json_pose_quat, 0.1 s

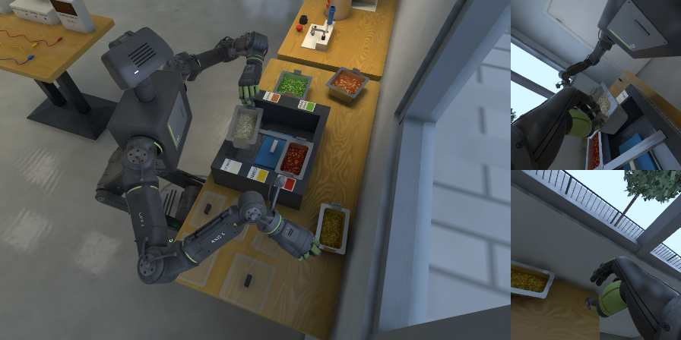R 562 -396 251, 26 1 -97, 88 -41 23, 30, tips 15 24 124, 24 69 125, 6 70 125, -10 40 66, -22 39 60. L 340 127 270, 16 -44 -89, 27 88 -39, 0, tips 17 -40 125, 23 -55 122, 3 -54 120, -10 -40 66, -22 -39 60. Base. Camera 463 -677 1065, -7 54 -84, 99 12 -1
{"right": {"position": [0.562, -0.396, 0.251], "rotation": [0.066, 0.831, 0.541, 0.113], "gripper": 0.030, "thumb": [0.015, 0.024, 0.124], "index": [0.024, 0.069, 0.125], "middle": [0.006, 0.070, 0.125], "ring": [-0.010, 0.040, 0.066], "little": [-0.022, 0.039, 0.060]}, "left": {"position": [0.340, 0.127, 0.270], "rotation": [0.108, 0.116, 0.964, -0.213], "gripper": 0.000, "thumb": [0.017, -0.040, 0.125], "index": [0.023, -0.055, 0.122], "middle": [0.003, -0.054, 0.120], "ring": [-0.010, -0.040, 0.066], "little": [-0.022, -0.039, 0.060]}, "base": [0.000, 0.000, 0.000]}

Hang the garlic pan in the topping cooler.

{"right": {"rotation": [0.067, 0.830, 0.541, 0.113], "index": [0.023, 0.069, 0.125], "ring": [-0.010, 0.041, 0.066], "little": [-0.021, 0.039, 0.060]}, "left": {"position": [0.337, 0.130, 0.256], "rotation": [0.104, 0.160, 0.955, -0.226], "thumb": [0.020, -0.068, 0.112], "index": [0.020, -0.041, 0.114], "middle": [0.005, -0.041, 0.111], "ring": [-0.010, -0.040, 0.067], "little": [-0.021, -0.040, 0.059]}, "base": [0.000, 0.000, -0.001]}
